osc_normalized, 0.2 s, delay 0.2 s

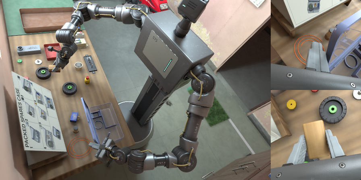R 551 -415 171, 44 -22 -87, -43 -90 1, 39. L 588 157 172, 40 -71 -58, -87 -49 0, 0. Base. Camera 761 367 1169, -49 -32 -81, -78 57 26

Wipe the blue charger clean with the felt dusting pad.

[0.193, 0.204, 0.096, -0.002, 0.009, 0.277, 0.48, 0.000, 0.000, 0.000, 0.000, 0.000, 0.000, 0.99, 0.000, 0.000, 0.000]
